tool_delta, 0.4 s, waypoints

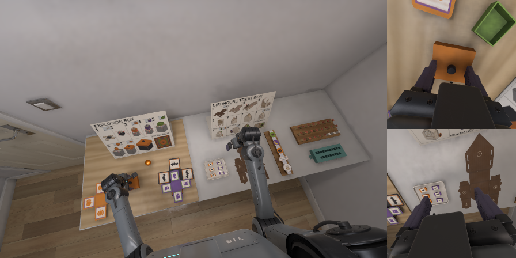R 247 787 198, 0 100 0, 98 0 20, 94. L -399 937 1, 0 100 0, -30 0 95, 62. Base. Camera 989, 0 93 36, 100 0 0

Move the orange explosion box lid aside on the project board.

R500500500 L500500505500500500460 B500500500
